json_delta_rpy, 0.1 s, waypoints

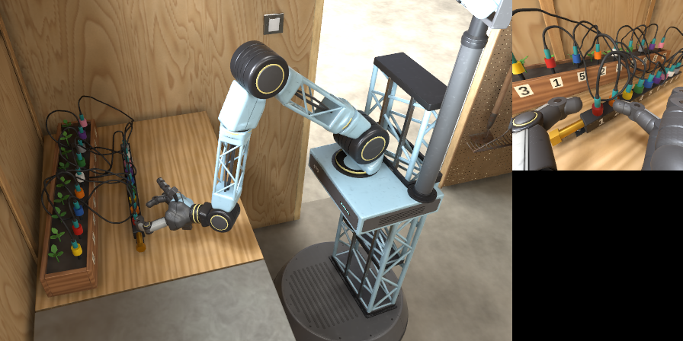R 767 -86 975, 79 -57 -23, -60 -80 -6, 49, tips 0 -37 161, 30 123 158, 0 35 163, -30 122 160. Base. Camera 823 1014 2073, -28 -70 -66, -93 36 2

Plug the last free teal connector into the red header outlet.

{"arm": {"position": {"x": -25.2, "y": 15.9, "z": 53.2}, "rotation": {"roll": 8.4, "pitch": 10.9, "yaw": 1.7}, "grip": 0.46, "thumb": {"thumb_x": 0.0, "thumb_y": -10.6, "thumb_z": 13.2}, "index": {"index_x": 0.0, "index_y": 1.6, "index_z": -1.5}, "middle": {"middle_x": 0.0, "middle_y": 9.6, "middle_z": 12.7}, "ring": {"ring_x": 0.0, "ring_y": 4.3, "ring_z": -4.3}}}
